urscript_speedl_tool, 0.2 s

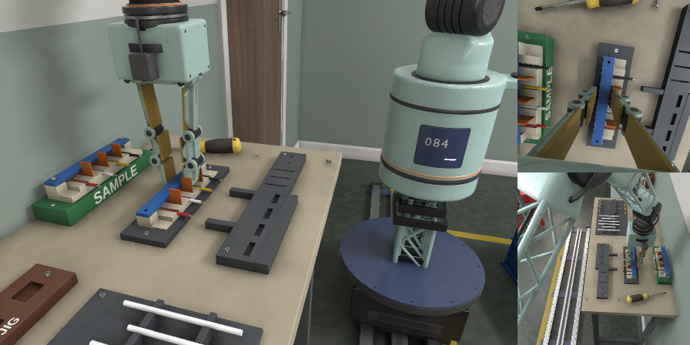R -144 287 569, 1 100 1, 96 0 -30, 31. Base. Camera 336, -1 46 89, 100 2 0

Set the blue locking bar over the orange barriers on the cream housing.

speedl(in_tool([0.001, 0.000, -0.002, 0.01, -0.03, 0.02]), a=5)
rq_move(203)
set_base([0.000, 0.000, 0.00])
